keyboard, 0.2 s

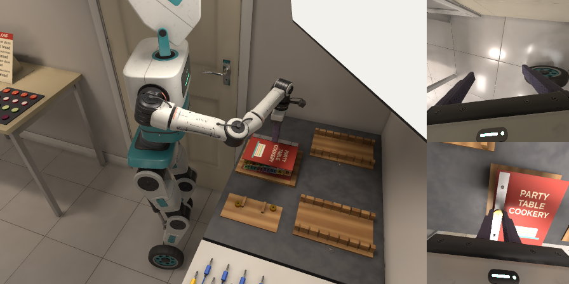R 264 942 1084, 0 100 0, -35 0 -94, 23. L -415 1467 1481, -34 94 3, 94 34 -5, 128. Base. Camera 1860, -1 67 75, 100 2 0

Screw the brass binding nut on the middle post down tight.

R> e26 x23
